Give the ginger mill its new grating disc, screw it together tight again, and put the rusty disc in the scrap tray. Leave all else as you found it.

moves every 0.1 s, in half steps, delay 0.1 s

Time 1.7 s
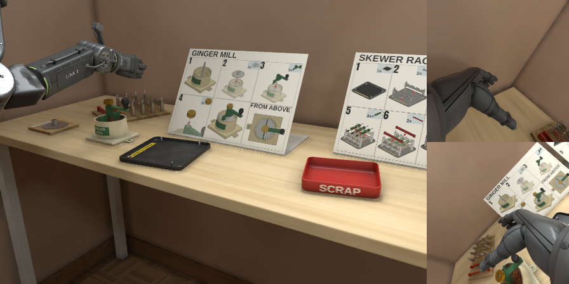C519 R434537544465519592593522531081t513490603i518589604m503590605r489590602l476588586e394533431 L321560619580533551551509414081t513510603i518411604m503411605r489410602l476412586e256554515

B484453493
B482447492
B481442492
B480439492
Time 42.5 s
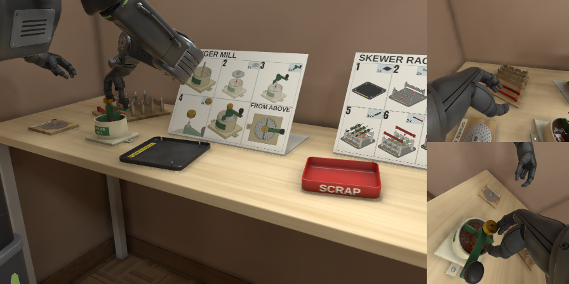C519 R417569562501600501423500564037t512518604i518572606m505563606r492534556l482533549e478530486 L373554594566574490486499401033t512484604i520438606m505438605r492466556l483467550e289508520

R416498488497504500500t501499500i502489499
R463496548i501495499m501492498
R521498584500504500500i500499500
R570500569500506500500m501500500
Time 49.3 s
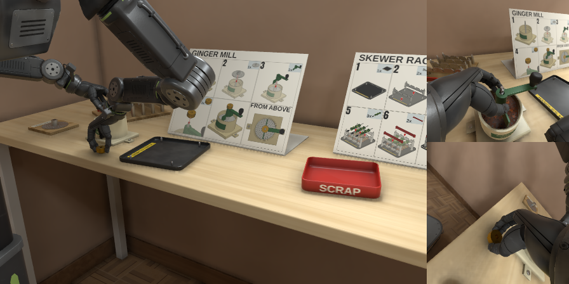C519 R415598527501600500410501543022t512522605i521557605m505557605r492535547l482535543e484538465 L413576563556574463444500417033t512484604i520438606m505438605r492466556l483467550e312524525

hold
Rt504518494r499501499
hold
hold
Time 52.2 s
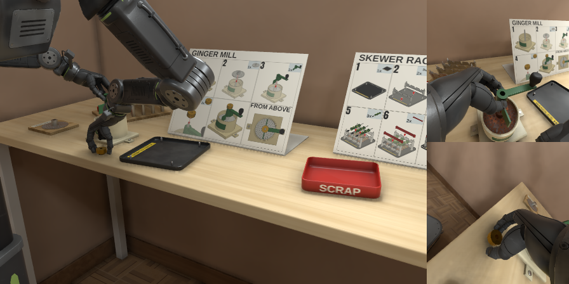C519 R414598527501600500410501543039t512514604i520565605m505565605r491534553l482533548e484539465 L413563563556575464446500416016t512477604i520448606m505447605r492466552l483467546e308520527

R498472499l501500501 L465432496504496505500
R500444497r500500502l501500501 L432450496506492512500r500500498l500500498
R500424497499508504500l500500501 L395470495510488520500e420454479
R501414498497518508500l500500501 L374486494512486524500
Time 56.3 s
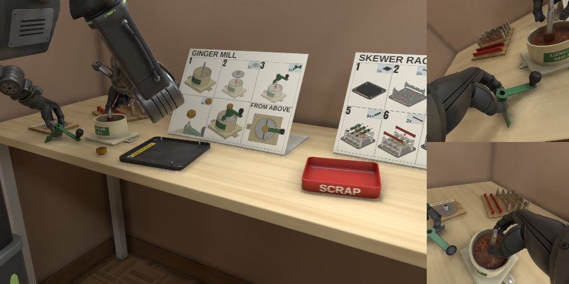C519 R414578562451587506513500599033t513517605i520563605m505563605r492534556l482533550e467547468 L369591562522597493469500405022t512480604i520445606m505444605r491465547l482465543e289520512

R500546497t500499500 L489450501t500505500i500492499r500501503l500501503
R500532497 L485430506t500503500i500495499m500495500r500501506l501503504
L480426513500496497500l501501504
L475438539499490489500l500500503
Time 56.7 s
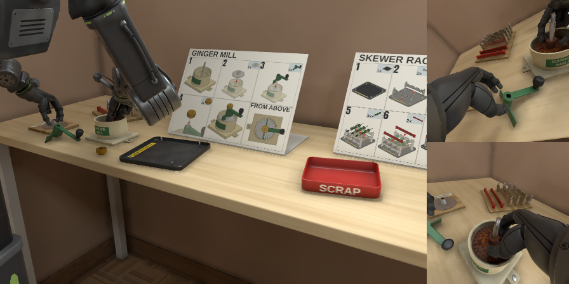C519 R414584562451587506513500599034t513516605i520563605m505563605r492534556l482533550e465548468 L367582564522597493470500405034t512484604i520438605m505438605r491466552l482467547e286516512

L468458568496482479500r500500502l500500502
L460474595494476472500r500500502
L457484608494472468500l500500501
L455486614494470465500
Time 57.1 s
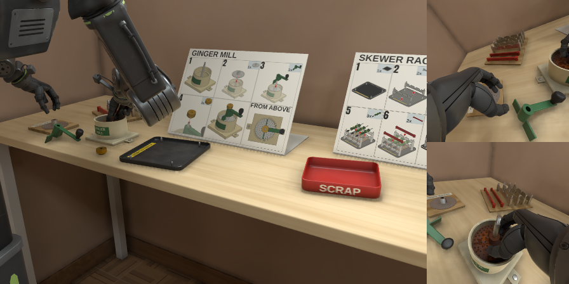C519 R414584562451587506513500599034t513516605i520563605m505563605r492534556l482533550e465548468 L362577574532594493478500402033t512484604i520438605m505438605r491466554l482467549e284513512

L456488610496470466500r500500501
L468490581497476475500l501500501e514494521
hold
L492496517
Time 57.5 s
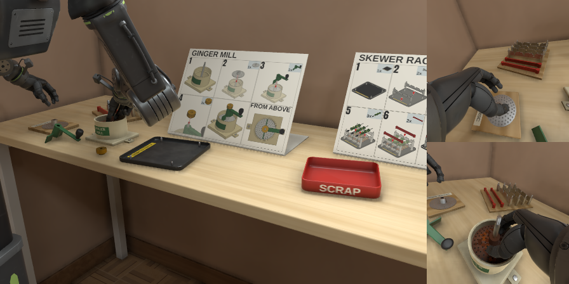C519 R414584562451587506513500599034t513516605i520563605m505563605r492534556l482533550e465548467 L356575590549587496493500400033t512484604i520438605m505438605r491466555l482467550e286512515

hold
hold
hold
R501500498502500501500t500503500i500498500m500498500 L496536502
R502500501t500505500i500496500m500495500 L492570507
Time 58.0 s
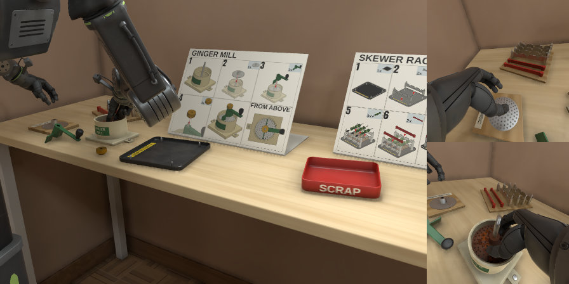C519 R414584562451587506513500599034t513516605i520563605m505563605r492534556l482533550e465548467 L356575591550587497495500400033t512484604i520438605m505438605r491466556l482467550e286511516

Ri500496500 L491586505
Rt500505500i500496500m500495500 L495580504
R501498498t500504500i500496500m500495500 L497566500502500501500
Rt500504500i500496500m500495500 L498554499
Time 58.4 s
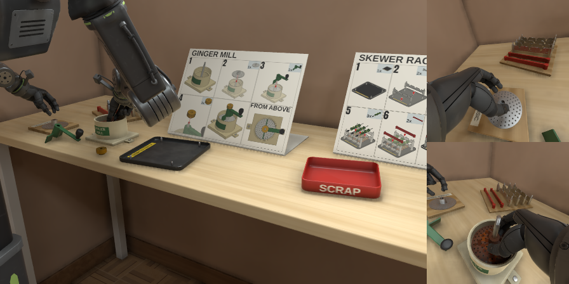C519 R414584563450587507513500599024t513521605i520559605m505558605r492534556l482533550e465548468 L354586593550587497494500400033t512484604i520438605m505438605r491466556l482467550e290515517

Rt500504500i500496500m500495500 L500534497
Rt500504500i500496500m500495500
Rt500499500i500495500m500501500
R501494498t500505499i500499500m500498499r500500499 L501502498
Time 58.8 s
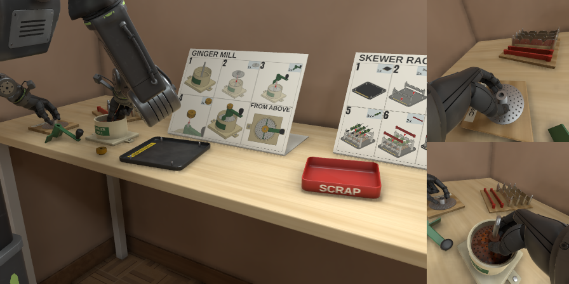C519 R414584563450587507513500599017t513524605i520554606m506553606r492534556l482533550e465548468 L354593593550587497494500400033t512484604i520438605m505438605r491466556l482467550e293519517

R501474496t501512496i499496498m500495497r500500498l500500498
R502448497t501518494i499494498m499492497r500500497l501500498
R501428498t501513496i499494498m499495498e517486513
R501418498i499493498m499494498r500500498l501501498
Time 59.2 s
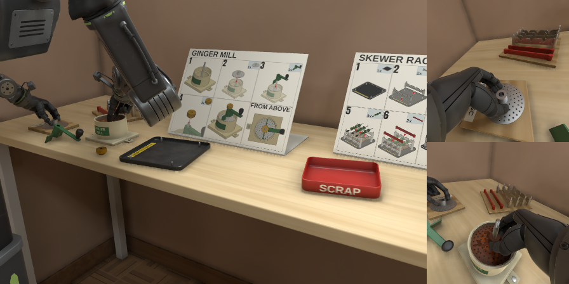C519 R414580562450587507513500599015t512526604i520554605m505552605r492534554l482533548e466547468 L354594593550587497494500400033t512484604i520438605m505438605r491466556l482467550e293519517

R501414498t502514496i499492498m500493498r500500498
R502414497t503516495i499492497m500492497r500500498l500500498
R504416495t503517494i499491497r500500498l500500498
R511422489499502502500r500500498
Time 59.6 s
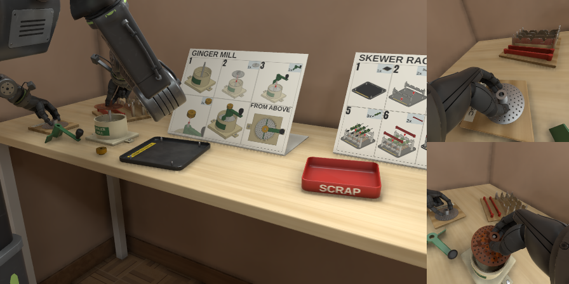C519 R414568563451587507513500599014t512526604i520554605m505552605r492534552l482534547e468545470 L354594593550587497494500400033t512484604i520438605m505438605r491466556l482467550e293519517

R539440472500508500500r500500498l500500498
R571460451500516500500r500500498
R600480433500524500500
R615492422502528501500 Lm501499500
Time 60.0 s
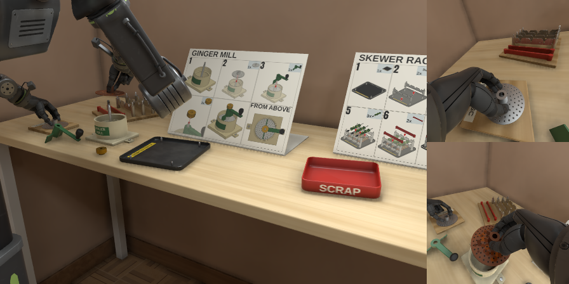C519 R421558558451587509518500598014t513526604i520554605m505552605r492534549l482533544e475544466 L354594593550587497494500400033t512484604i520438605m505438605r491466556l482467550e293519517

R623502418500530500500r500501499l500501499
R625508417500530500500
R625518417500530500500
R622526417500530500500e554464380 L500498497
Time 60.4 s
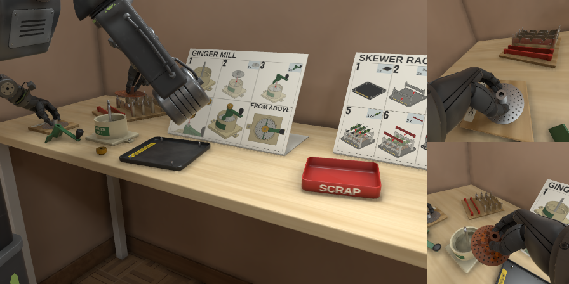C519 R440558547452586518534500594014t513526604i520554605m505552605r492534548l482534543e485542448 L354594593550587497494500400034t512484604i520438605m506437605r491466556l482467550e293519517

R622536417500532500500r500501499l500501499e549458381
R621540419498532499500e539454384
R621544419498532499500
R619546420498530499500
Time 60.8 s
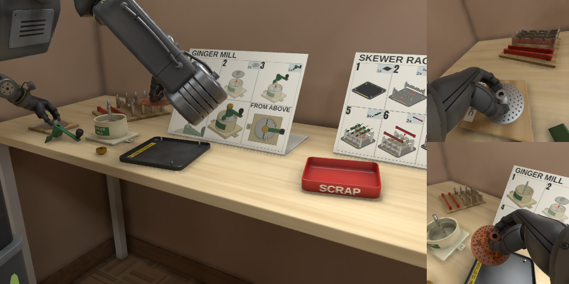C519 R460563535456586525550500587014t513526604i520554605m505552605r492535547l482535542e492535429 L354594593550587497494500400034t512484604i520438605m506437605r491466556l482467550e293519517

R619548420500530500500
R619550420500532500500
R618554419500532500500
R614560421500532497500
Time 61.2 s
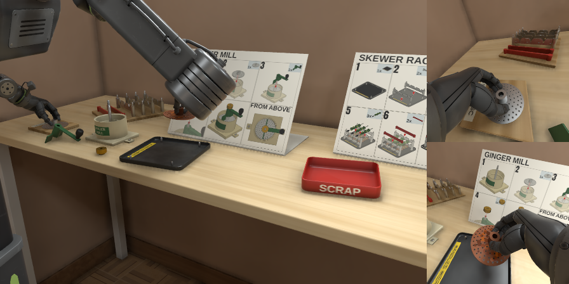C519 R478571523460586532563500577014t513526604i520554605m505552605r492535547l482535542e493528414 L354594593550587497494500400034t512484604i520438605m506437605r491466556l482467550e293519518

R611570424500532497500
R606578428500532497500
R598582432498530499500
R585580439498528499500
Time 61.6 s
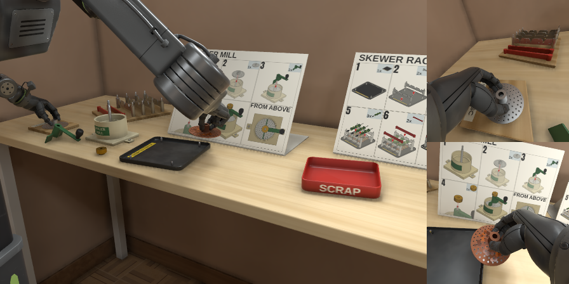C519 R496581512466586539575500566014t513526604i520554605m505552605r492535547l482535542e488527406 L354594593550587497494500400034t512484604i520438605m506437605r491466556l482467550e293519518

R558570457
R534558473
R513548487
R505542494
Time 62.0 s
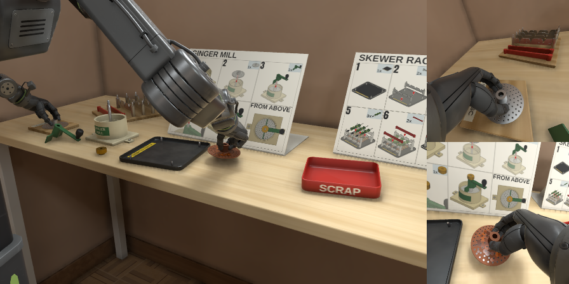C519 R505592506470586541581500558014t513526604i520554605m505552605r492535547l482535542e485530405 L354594593549587497494500400034t512484604i520438605m506437605r491466556l482467550e293519518

R501528496
R500516497
hold
hold
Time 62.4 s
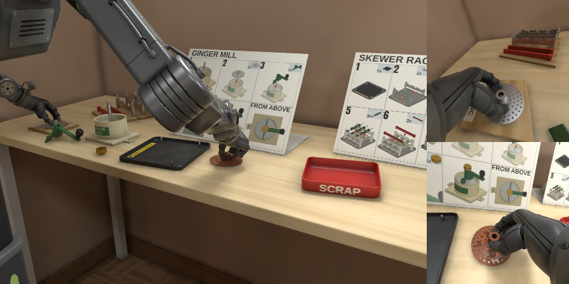C519 R506596506471586541581500558014t513526604i520554605m505552605r492535547l482535542e484532406 L354594593550587497494500400034t512484604i520438605m506437605r491466556l482467550e293519518

hold
Rt502512497i499493498m500493497r500501500 Lt500497500i500503500m499503500
Rt501504499i499497499m500498499 Lt500495500i500505500m499505500
Rt500499500i500501500m500501500r500499500
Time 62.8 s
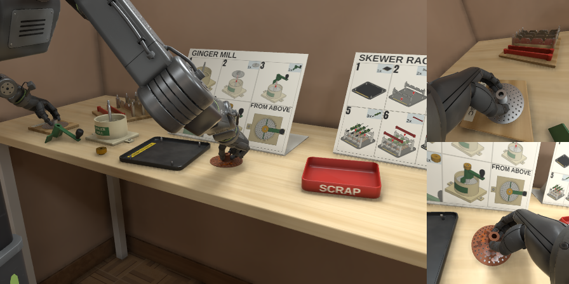C519 R506597506471586541581500558014t513526604i520554605m505552605r492535547l482535542e484532406 L354594593550587497494500400033t512483604i520438605m506438605r491466556l482467550e293519518

Rt500499500i500502500m500502500r500499500 Lt500496500i500505500m500505500
Rt500499500i500502500m500503500 Lt500496500i500505500m500505500
R498494499t500498500i500502500m500503500 L498498499498500499500i500505500m500505500
R498470499t500494500i500505500m500506500r500500501l500500501 Lt500496500i499505500m500505500
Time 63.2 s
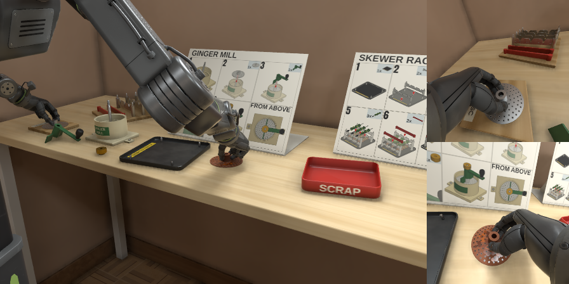C519 R506597506471586541582500558018t512524604i520556605m505554605r492535547l482535542e484532406 L354594593550587497494500400021t512478604i520444605m505444605r491466556l482467550e293519518

R497444500t500490500i500509500m500510500r500499503l501498502e518474486 Lt500496500i499505500m500505500
R486432502502492497500l500499503 Lt500501500i499500500m500505500
R472434506502480494500r500499506l500498505 L500494497t501496499i500502499m500502499
R454444510505468491500 L500480497t501489497i499506498m500504498r500500498l500500498
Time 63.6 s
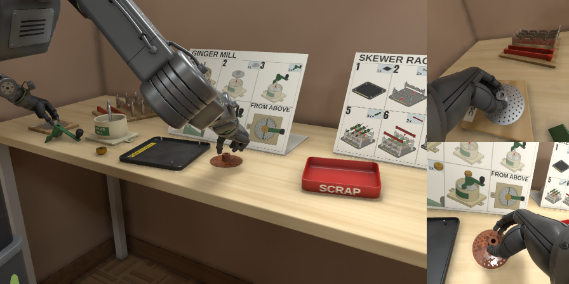C519 R505590506471586541581500558035t512516604i520564605m505563605r492534549l482534544e486529404 L354593593550587497494499400017t512477605i520447606m505448606r491466556l482467550e293518518

R442452513504458488500l500500503 L502460497t502483495i499508498m500505497
R433460514505454486500r500500502l501500503 L516438489502504501500t501487496i499506498r500500497
R429464516505450486500 L536422480501510498500t501487496i499507498m500506497l501500498
R427468517505450486500 L561410466501516498500t501487496i499508497m500507497r500500498
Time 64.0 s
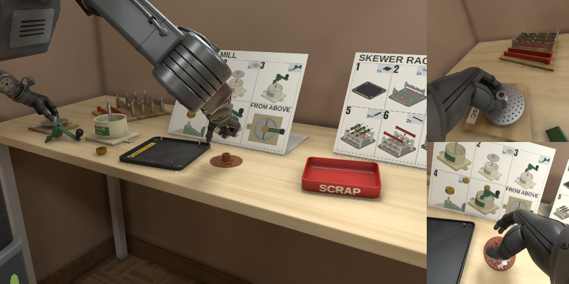C519 R497582508469588537568494573039t512514604i520565605m505565605r492534554l482533549e491522403 L355589593550587497494500400014t512475604i520448606m505448605r491466554l482467548e291517517

R427472517505450486500 L578400457500520500500t502485495i499509497m500508496r500500498l501500498
R425478516505450486500 L591396451500522500500t502483495i498510497m499509496r500500498l500500498e496472515
R425484516507450485500 L595396449500524500500r500500498e503472520
R424488517507450485500 L599402447498524499500r500500498l500500498e513478525
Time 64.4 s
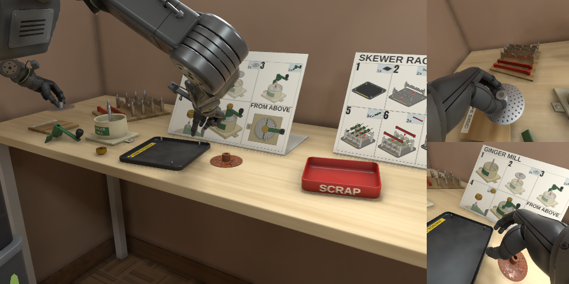C519 R486578511467589531545487588039t512514604i520565605m505565605r492534555l482533550e498516407 L366574587549587493485500401014t512475604i520448605m506448605r492466551l483467546e289513517

R423492519507450485500 L604412444498524499500r500500498e524486528
R421494518505450486500 L612430440498524499500e537496534
R421496518505450486500 L617450436500524500500
R421498518504450485500 L624470434500526500500r500499499l500499499
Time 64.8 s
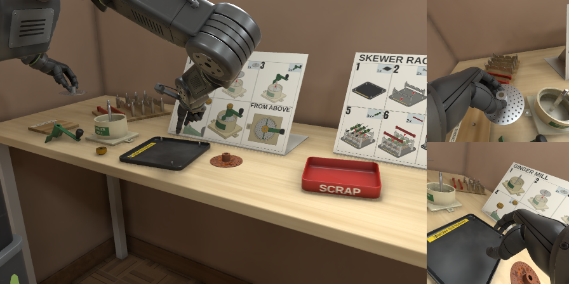C519 R472577514467591524515480597039t512514604i520565605m505565605r492534555l482533550e505512416 L384559578548587486471500404014t512475604i519448606m505449605r492466549l482467544e294511523

R422498516505450484500 L628484432500524500500
R422498516505448484500 L624496434500524500500
R421498518505448486500 L612506440498520499500
R421496518505450486500 L581522454500516497500r500499499l500499499
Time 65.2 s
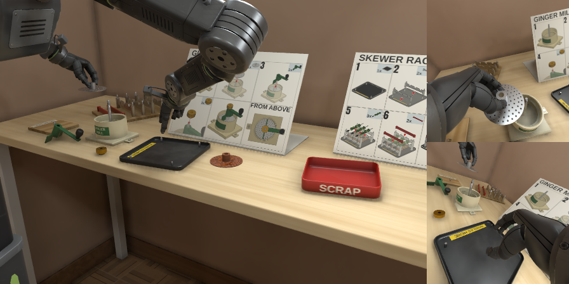C519 R459577516469594517487478597039t512514604i520565605m505565605r492534555l482533550e508512427 L404557568545587479459500409014t512475604i519448606m505449605r492466548l482466543e306515528

R420496519505450486500 L548534471
R418496518507450485500 L519530485501504498500
R415498518507448485500 L505518494
R415498518505448484500
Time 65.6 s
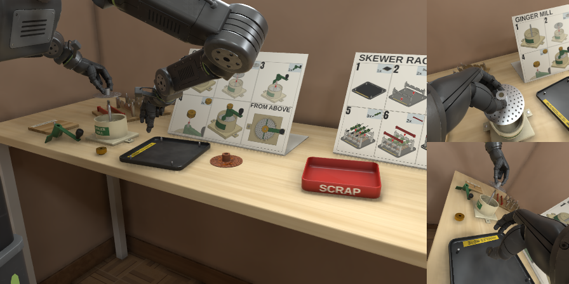C519 R449577519472595513463477590039t512514604i520565605m505565605r492534555l482533550e508514435 L412561563544586477454500411014t512475604i519448606m505449605r492465547l482465543e310519528

R417500519504448485500 L500502497
R417502519504450485500
R418504518505450486500
R418504518507450485500
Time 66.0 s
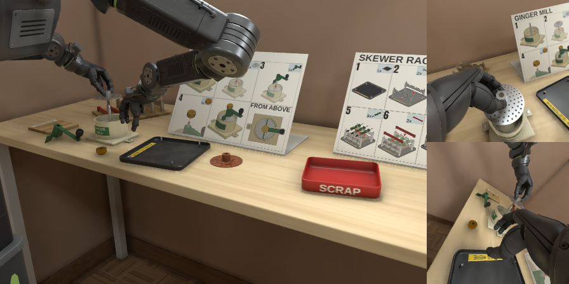C519 R435577522478597508436480574039t512514604i520565605m505565605r492534555l482533550e505519449 L413562563545587477454500411014t512475604i519448606m505449605r492465547l482465543e311519528

R417506517507450485500
R417506517507450485500
R422506516505452486500
R444504510503466490500
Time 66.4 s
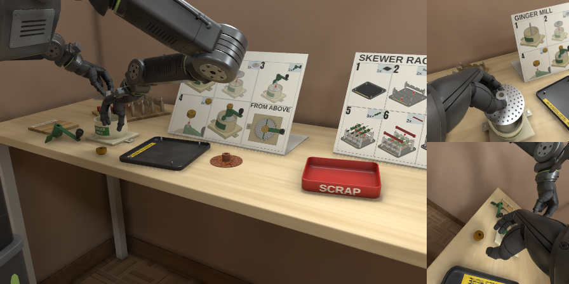C519 R422579525484599506417483553039t512514604i520565605m505565605r492534555l482533550e499524462 L413562563545587477454500411014t512475604i519448606m505449605r492465547l482465543e311520528

R468502506502480494500
hold
hold
hold
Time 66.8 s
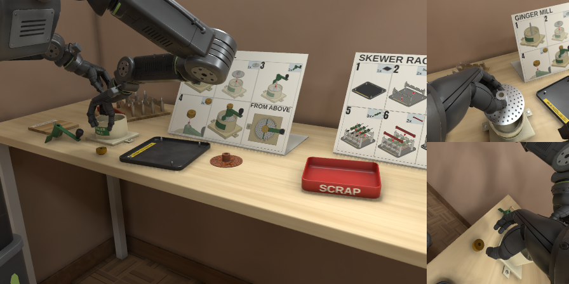C519 R417579526487599505410486542039t512514604i520565605m505565605r492534555l482533550e497525466 L413562563545586477454500411014t512475604i519448606m505449605r492465547l482465543e310519528

hold
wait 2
L497498498
R497500498 L497498498
hold
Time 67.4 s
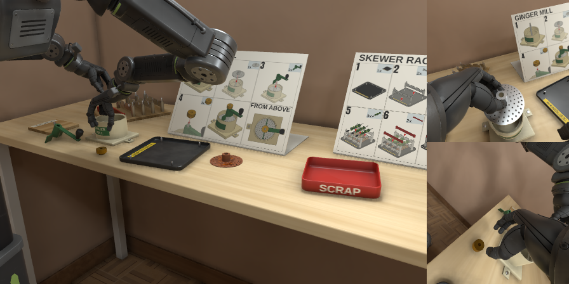C519 R417579526487599505410486542039t512514604i520565605m505565605r492534555l482533550e497525466 L413562563545586477454500411014t512475604i519448606m505449605r492465547l482465543e310519528

hold
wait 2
L500502497501500498500
L500508497502500497500
L501512498
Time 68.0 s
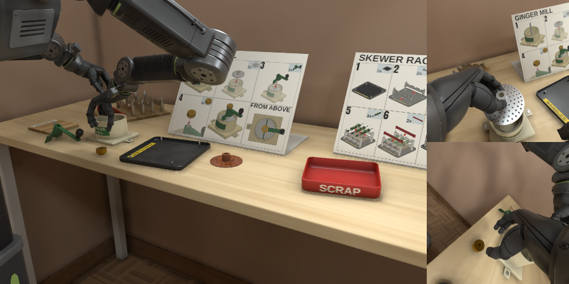C519 R416579526487599505410486542039t512514604i520565605m505565605r492534555l482533550e497525466 L412562563545586477454500411014t512475604i519448606m505449605r492465547l482465543e310519528

L500512500502500497500
L500512500
L498512499
L500512497
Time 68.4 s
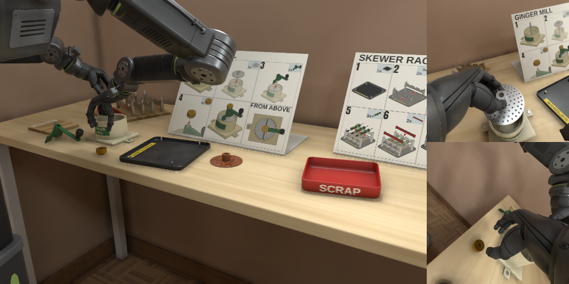C519 R416579526487599506410486542039t512514604i520565605m505565605r492534555l482533550e497525466 L413564563546586478454502411014t512475604i519448606m505449605r492465547l482465543e310521527

L498514496e503500502
L500514497
L498514499
L498512499
